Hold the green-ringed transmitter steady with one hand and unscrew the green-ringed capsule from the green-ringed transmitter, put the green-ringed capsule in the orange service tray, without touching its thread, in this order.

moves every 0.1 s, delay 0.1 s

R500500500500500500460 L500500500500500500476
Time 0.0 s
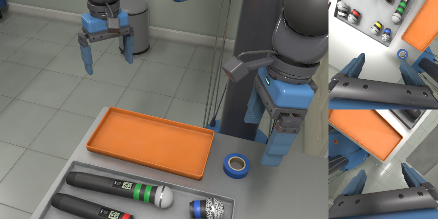C545 R467617407498599489415492448094e531582457 L542603337488598487495513599094e599573401

R501500498500499500460 L499500502500505501500
R502501494500498499460 L497501506500512502500
R503503487500496499500 L493503511500524505500
R505506480500493498470 L489504517499537509500
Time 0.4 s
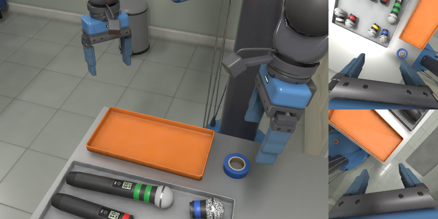C545 R468617405499599489416493447073e531582457 L541604339484598489508513599088e600573401

R507508473500490497500 L486505521497546512500
R508509468500488496500 L485505523494549514500
R509510465500487496500 L485504523491549516500
R509510464500486496500 L486504523488549518500
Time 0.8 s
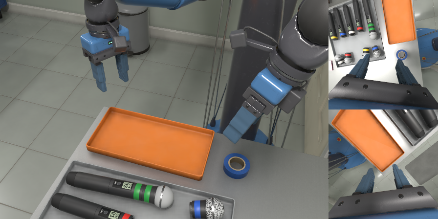C545 R471621393505599490425497434050e525583453 L534606348462593501566526571070e605576405

R509510464499486496500 L486505524486547520500
R509510464498487496500 L486504524483545522500
R508510464498487496500 L486503523480544523500
R508510464498487496500 L486503523478542525500
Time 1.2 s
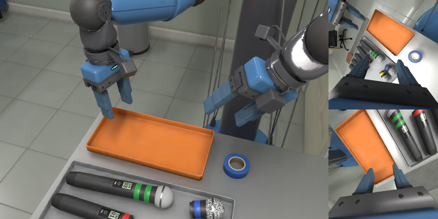C545 R476626375514599491442501418050e515583442 L527608360439577517578563496070e611579411

R509510464498487496500 L486503524476539527500
R509510464498487496500 L487503523474536528500
R509509465498487496500 L488503523472534529500
R508509466497488496500 L488502522471530530500
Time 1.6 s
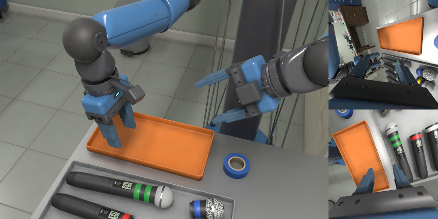C545 R479631361521598493458502409050e511581434 L522609369425560528536573442070e614581415

R507508468497489497500 L488502522471527531500
R507507472498490497500 L488501521470524531500
R506505478498492497500 L491501518474518527500
R503504485498495498500 L494501513481512520500
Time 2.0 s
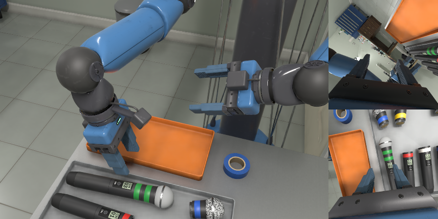C545 R483634348527596494473501404050e506577423 L516610378415538538479542412070e616581418

R501502492 L497501507489507511500
R501500498499499500500 L499500503496502504500
L500500501499500501500
hold
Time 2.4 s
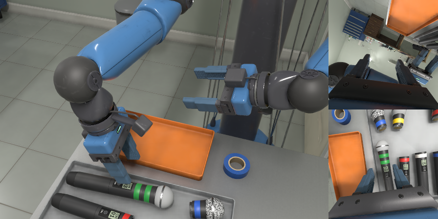C545 R483635345528596493477500403050e505576419 L515610381414531540467525409070e616581418

hold
R500502500 L500501500
R500508500e500507500 L500507500e500508500
R500513500e500514500 L500513500e500514500
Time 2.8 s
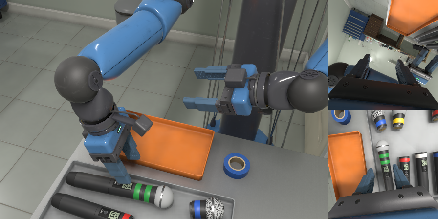C545 R483636345528596493477500403050e505576419 L515611381414531540467525409070e616581418

R500512500e500515500 L500513500e500515500
R500506500e500508500 L500506500e500508500
hold
hold
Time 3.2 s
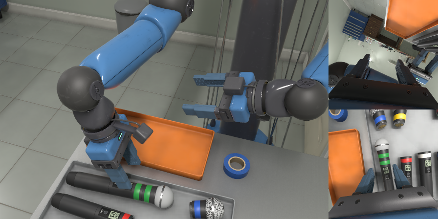C545 R483640345528596493477500403050e505581419 L515615381414531540467525409070e616587418

hold
hold
R498503499
R496508498
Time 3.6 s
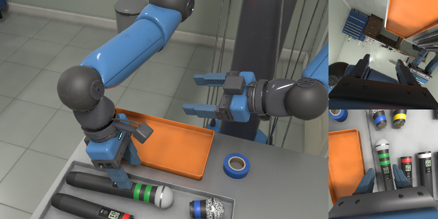C545 R483640345528596493477500403050e505581419 L515615381414531540467525409070e616586418

R495514497
R495519496
R497520498
R500520499
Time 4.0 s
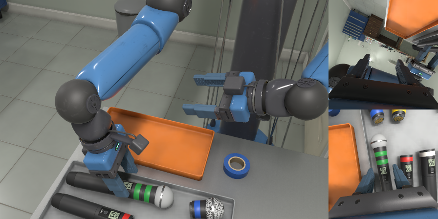C545 R481647343528596493477500403050e503580417 L515615381414531540467525409070e616586418

R502518499
R502516500
R502512500
R501507500
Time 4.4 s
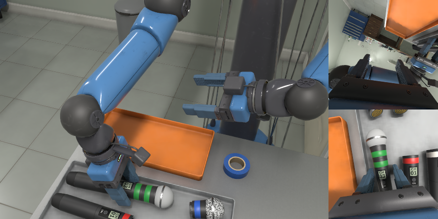C545 R482655343528596493477500403050e502579415 L515615381414531540467525409070e616586418

hold
R500500500
R500500501500500500460
R500500501500500500460
R500500500500500500460
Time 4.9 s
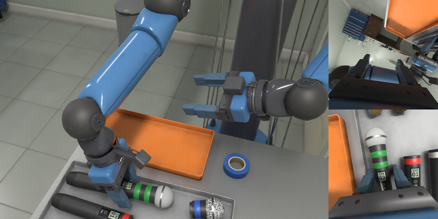C545 R482656343528596493477500403050e502579415 L515615381414531540467525409070e616586418

hold
R501499500500500500460
R500499500500500500490
R500499500500500500490
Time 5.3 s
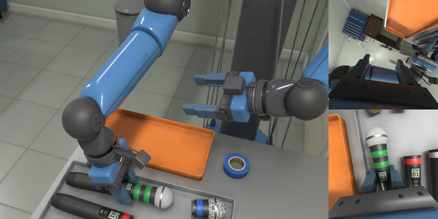C545 R482656343528596493477500403035e502579415 L515615381414531540467525409070e616586418

R500499500500500500490
hold
hold
hold
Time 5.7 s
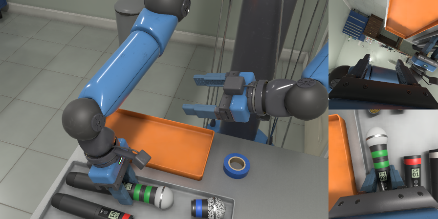C545 R482656343528596493477500403035e502579415 L515615381414531540467525409070e616586418

hold
hold
hold
hold
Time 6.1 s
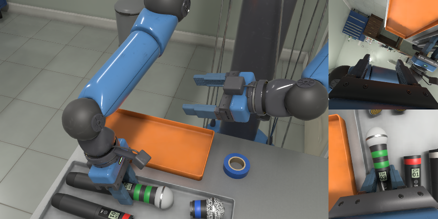C545 R482656343528596493477500403035e502579415 L515615381414531540467525409070e616586418

R500498500
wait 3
R500494500 L500500500497501502500
R500487500 L499500500493503503500
R500477501 L496499501488505506500
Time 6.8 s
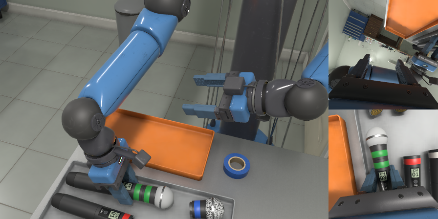C545 R482655343528596493477500403035e502579415 L515616381414530540466523409070e616586418

R500469502 L494499502482506509500
R500468507498500499500 L493500501477508511500
R499472515494500497500 L492500501473510512500
R498480526490500495500 L491500501471510514500
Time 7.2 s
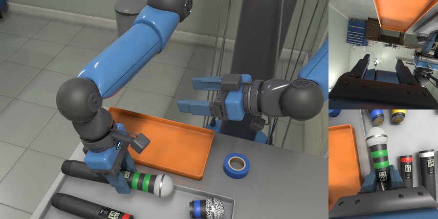C545 R482644344528596492477499403035e504581419 L513616381414530540456495410070e615586417

R497485534486501493500 L491500502471510514500
R497488539484501493500 L492500502471510514500
R497488540484501493500 L492499502470510514500
R497488539484501493500 L492499501470510514500
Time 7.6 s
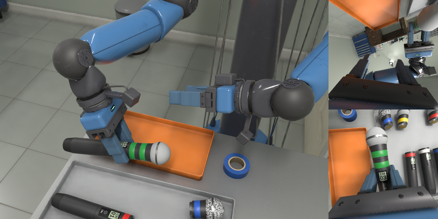C545 R480637358537589473475482405035e510586436 L508616381414530540449449431070e613585416

R497488538484502494500 L492500500472510513500
R497489537485502494500 L492501500475509512500
R497489534486501495500 L494500501479508510500
R497492525490501496500 L496499501485505507500
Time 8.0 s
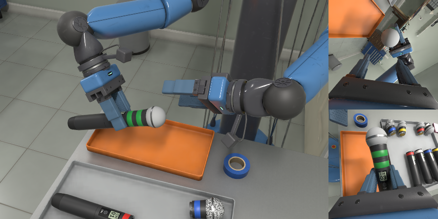C545 R479631375544575451470462413035e519588448 L505616381414531540455417467070e610585414

R498495515494501498500 L498500500491503504500
R499498506497500499500 L499500500
hold
R500499500
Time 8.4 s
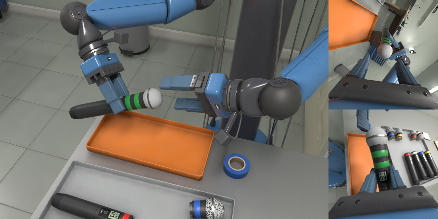C545 R478629383547567443467453418035e523588451 L503616382414531540460410483070e610584414

hold
hold
hold
R500499501
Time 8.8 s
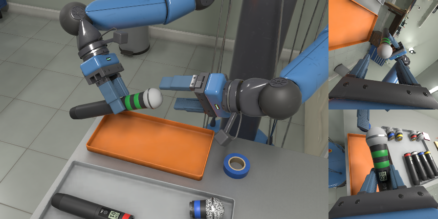C545 R478629383547568443467453418035e523588451 L503616382414531540460410483070e610584414

R500500501 L501500501
hold
hold
hold
L495501501500500500494
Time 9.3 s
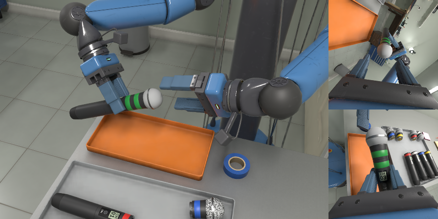C545 R478629383547568443467453418035e523588451 L504616382414531540460410483070e610585414

L489503502
L480506504
L474509506
L474509505
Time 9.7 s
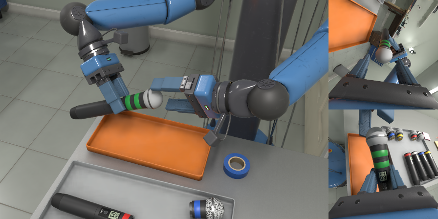C545 R478629383547568443467453418035e523588451 L495619383414531541460410483064e604583411

L478509504
L485506503
L491503502
hold
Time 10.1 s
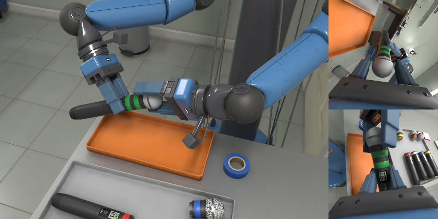C545 R477629383547568443467453418035e523588451 L488621384414531541460410483064e599580409

hold
L501500500500500500460
L500500500500500500460
L500500500500500500460
hold
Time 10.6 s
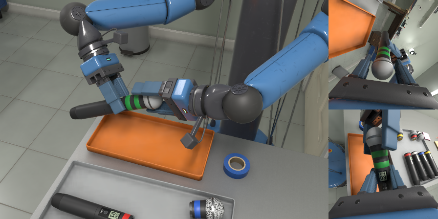C545 R478629383547568443467453418035e523588451 L488622384414531540460410483064e598580408

L500500500500500500460
L500499500500500501490
L500499500500500501490
L500498500500500500490
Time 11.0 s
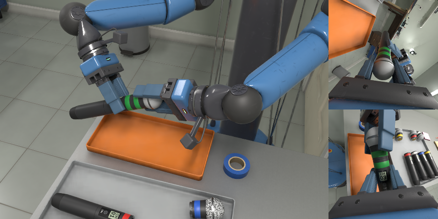C545 R477629383547568443467453418035e522588451 L488622385414531541460410483047e598580408

hold
hold
hold
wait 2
L500499500506497500500
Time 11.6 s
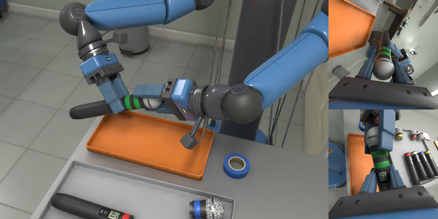C545 R477629383547567443467453418035e522588451 L488622385414531541459410483047e598580408

L500498500513494498500
L500497499521491497500
L499497499529488495500
L499497499539484494500
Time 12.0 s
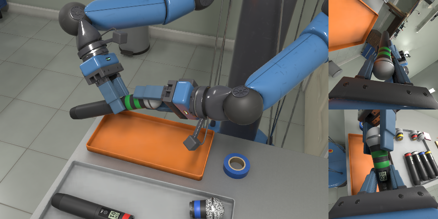C545 R478629383547568444467454417035e522588450 L488622385412527539459416465047e599580409

L499497498546481492500
L499497497548480491500
R501499501500500500500 L499497497549480491500
L499498497549480491500
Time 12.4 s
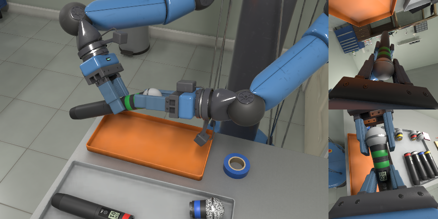C545 R477629383547567443467454418035e522588451 L487621384405514527469462413047e602582412

L500499497548480491500
L500500497545481492500
L500501497541483493500
L500501498537485494500
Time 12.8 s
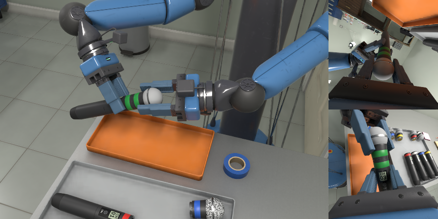C545 R478629383547567443467454418035e522588451 L487621382401514507498534406047e608585419

L500501498533486494500
L500500499531487495500
L501501499530488495500
L501501499529489495500
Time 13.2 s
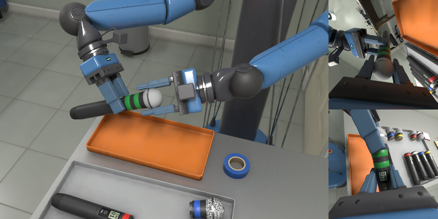C545 R478629383547567443467454418035e522588451 L487621381403522495520575437047e611586423

L501501499528489496500
L501501500529488496500
L501501500530488495500
L501501500531487495500
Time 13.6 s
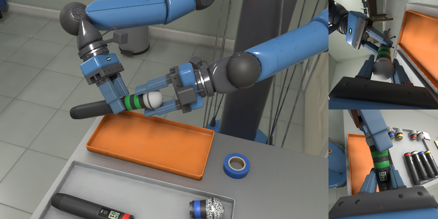C545 R478629383547568443467454418035e523588451 L487622381406533490534592479047e612586424

L501501500532487495500
L501501501536486495500
L501501501540484494500
L501501502544482493500
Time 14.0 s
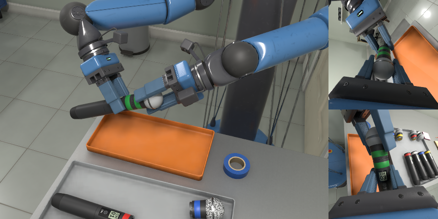C545 R478629383547568443466454418035e523588451 L488623381412548491541582539047e609586422

L501501502547481493500
L501501503549480492500
L501500503550479492500
L502499503549479492500
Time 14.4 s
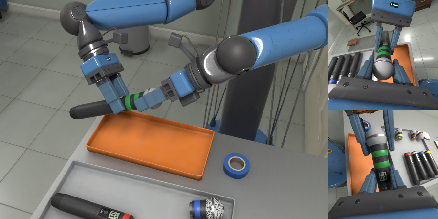C545 R478629383546568443466454418035e523588451 L488624382419559503531538587047e605584419

L502498503549479492500
L502497503547480492500
L502497503543482493500
L502497502533486495500
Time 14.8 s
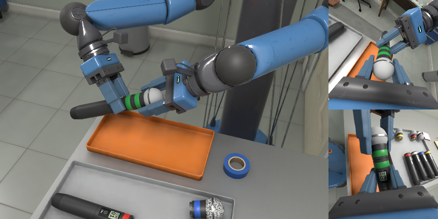C545 R478629383547567443467454418035e523588451 L489624383423559523501465594047e601582414

L501497501517493498500
L501498500505498500500
hold
hold
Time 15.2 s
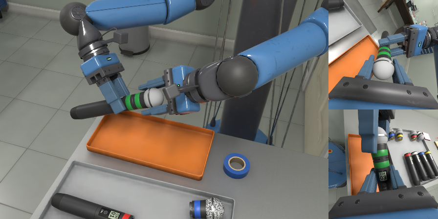C545 R478629383547568443467454418035e523588451 L489623384422555530488439578047e599581412

L500499500500500501515
L499499500
L499499500
L499499500498501501500
L500501500484506503500
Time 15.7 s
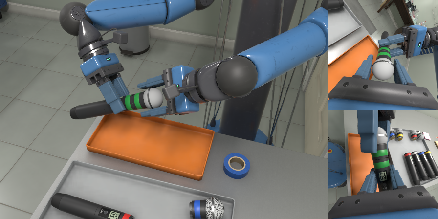C545 R478629383547568443467454418035e523588451 L488623384422555530488439578061e599581412

L501501499469513506500
L501501498459517508500
L500500498453519509500
L500500498450520509500
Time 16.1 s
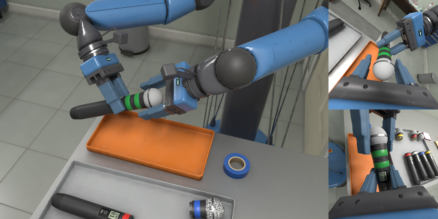C545 R478629383547568443467454418035e522588451 L488624383422559520506475597062e601582415

L499499497450520509500
L499499497450520509500
L499498498451520509500
L500497498454519508500
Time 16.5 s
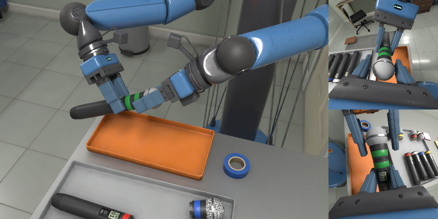C545 R478629383547568443467454418035e522588451 L488623382417556500533549580062e607585420

L500497499456518508500
L499497499460516507500
L499498499465514506500
L500498500468513506500
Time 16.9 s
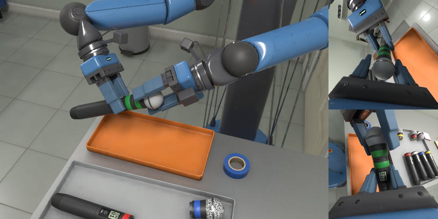C545 R478629383547568443467454418035e522588451 L487622381409541489539591514062e611586423

L500498501470513506500
L500498501470512505500
L500498500471512505500
L500498501471512505500
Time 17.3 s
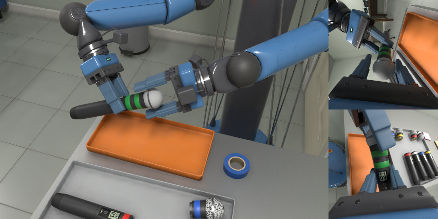C545 R478629383547568443467454418035e522588451 L487621381405530490532590471062e612586424

L500497501470512505500
L500498502470512505500
L500498502470513506500
L499498502466514507500
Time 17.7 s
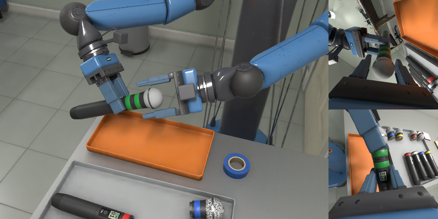C545 R478629383547568443467454418035e523588451 L487621381402521497517570431062e611586422

L500498502461516507500
L501499503457517507500
L500499503453519508500
L500500504451520509500
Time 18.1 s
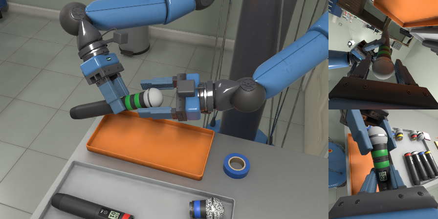C545 R478629383547568443467454418035e523588451 L487620382401513511492521403062e607585418

L501500503450520509500
L502501503450521509500
L502501503450521509500
L502502503452519508500
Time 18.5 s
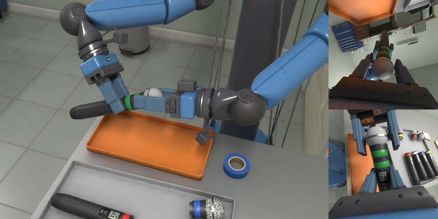C545 R478629383547568443467454418035e523588451 L488620384406516531465448422062e601582411

L502502502457517507500
L501501501467514506460
L500501500483507503460
L499501500495502501460
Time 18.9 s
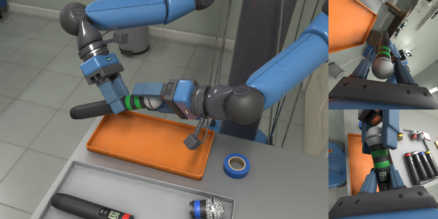C545 R478629383547568443467454418035e523588451 L488621385413530540460411479062e599580409

L500500501500500500500
L500499500507497499500
L500498500521491496460
L499497499534486494490
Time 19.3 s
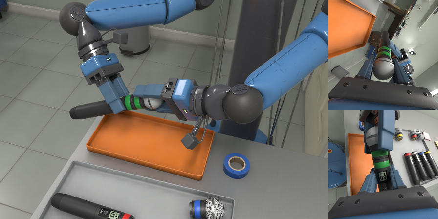C545 R478629383547568443467454418035e522588451 L488622385413530540460411479047e598580409

L499497499543482492490
L499497498548480491490
L499497497550480491500
L499498497550480491500
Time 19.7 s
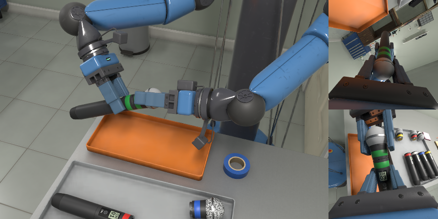C545 R478629383547568443467454418035e522588451 L487621384406517531465446423047e601582412

L499498497550480491500
L500499497548480492500
L500500497545482492500
L500500497542483493500
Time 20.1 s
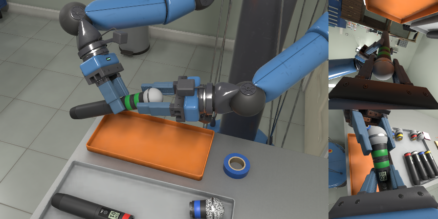C545 R478629383547568443467454418035e522588451 L487620383401513511491519402047e607585418

L500500498538485494500
L500501498533487495500
L501501499531488495500
L501500499530488495500
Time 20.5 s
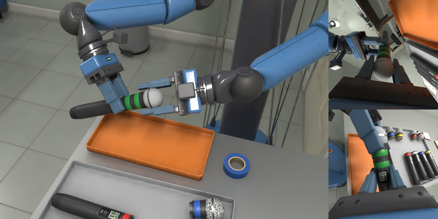C545 R477629383547568443467454418035e522588451 L487621381402520497516568429047e611586422

L500500499529488496500
L500501499529488496500
L501501500530488496500
L501501500531487495500
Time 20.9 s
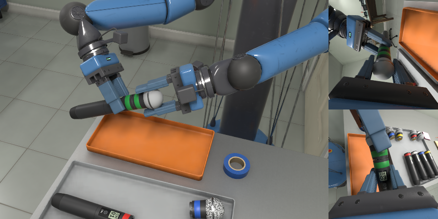C545 R477629383547568443467454418035e522588451 L487622381405531491532590469047e612586423

L501501500531487495500
L501501500532487496500
L501501501536485495500
L501501501541483494500
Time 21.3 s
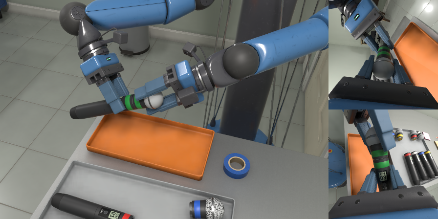C545 R478629383547568443467454418035e523588451 L488623381410543490540589519047e611586423

L501501502545481493500
L501501502548480492500
L501501503550479492500
L501500503550479492500
